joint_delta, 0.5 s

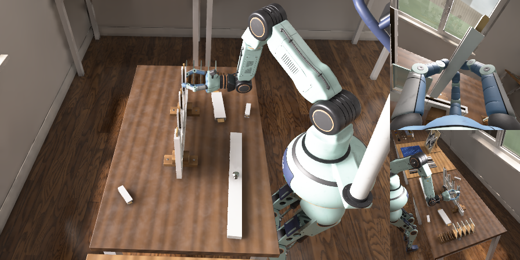R joints 51 52 114 -53 -88 105, 494 -331 202, 100 4 1, 4 -100 -7, 21, tips 0 -21 147, 14 10 145, -14 10 146. Torso joints 303. Base. Camera 414 805 1097, 2 -69 -72, -100 -3 0

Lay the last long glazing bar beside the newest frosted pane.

R486492522531507478485t500515493i499490497m503490497
